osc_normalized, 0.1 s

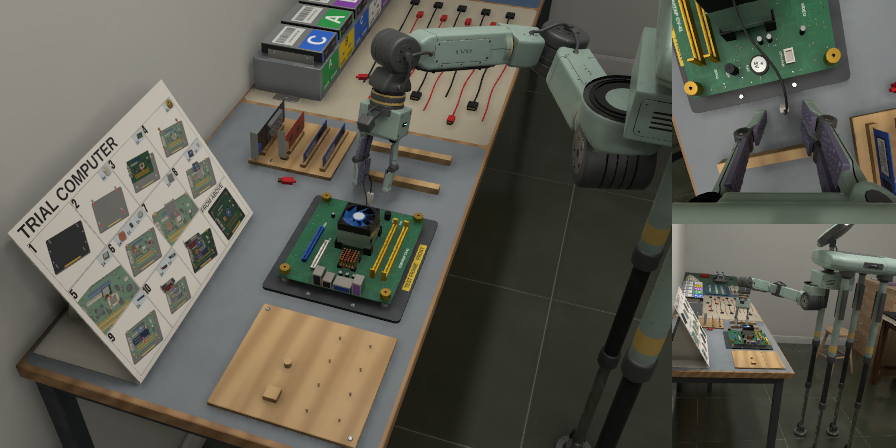R 629 -32 38, 4 30 -95, 98 -22 -3, 44. Base. Camera 302 1089 936, 26 -71 -65, -94 -33 -1

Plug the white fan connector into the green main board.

[0.001, 0.005, -0.023, -0.003, -0.004, -0.009, 0.27, 0.000, 0.000, 0.000]
